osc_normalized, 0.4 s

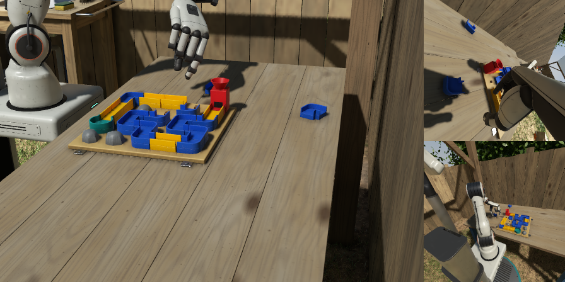R 474 133 89, -25 -21 -94, 64 -77 0, 39, tips 21 25 176, 21 108 178, 9 62 105, -14 58 93, -30 56 82. Base. Camera 971 -1283 545, -26 87 -42, 96 28 -1

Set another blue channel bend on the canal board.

[0.413, 0.407, -0.074, 0.069, -0.093, -0.073, 0.43, 0.000, 0.000, 0.000, 0.000, 0.000, 0.000, 0.000, 0.000, 0.000, 0.000, -0.007, 0.003, -0.002, -0.004, 0.007, 0.000, 0.000, 0.000]
